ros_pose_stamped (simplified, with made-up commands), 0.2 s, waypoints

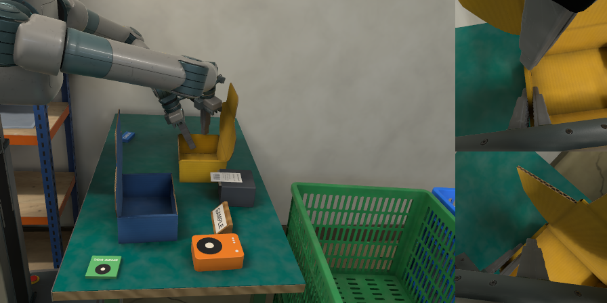R 597 260 107, 8 25 -96, 54 -82 -17, 0. L 551 272 40, 46 -3 -89, -6 -100 0, 8. Base. Camera 358 -1139 695, 21 88 -43, 98 -19 9
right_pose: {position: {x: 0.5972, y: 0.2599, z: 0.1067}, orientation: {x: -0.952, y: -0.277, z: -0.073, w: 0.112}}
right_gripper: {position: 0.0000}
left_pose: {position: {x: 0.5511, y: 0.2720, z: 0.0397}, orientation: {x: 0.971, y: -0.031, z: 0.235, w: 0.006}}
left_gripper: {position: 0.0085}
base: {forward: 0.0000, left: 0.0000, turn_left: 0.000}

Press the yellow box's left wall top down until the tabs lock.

right_pose: {position: {x: 0.5988, y: 0.2604, z: 0.0978}, orientation: {x: -0.952, y: -0.276, z: -0.076, w: 0.110}}
right_gripper: {position: 0.0003}
left_pose: {position: {x: 0.5502, y: 0.2674, z: 0.0316}, orientation: {x: 0.972, y: -0.030, z: 0.233, w: 0.008}}
left_gripper: {position: 0.0003}
base: {forward: 0.0000, left: 0.0001, turn_left: 0.000}
